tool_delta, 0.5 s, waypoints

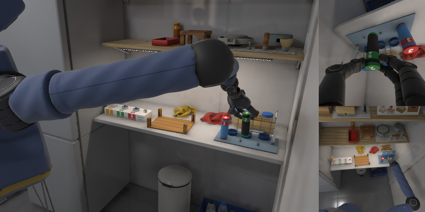R 437 470 1171, 52 74 43, -64 0 77, 30, tips 0 -26 175, 15 28 178, -15 25 177. Base. Camera 652, 0 34 94, 100 0 0

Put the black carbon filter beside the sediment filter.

R555661408487502485485t500532485i500471489m500474490 B500500500
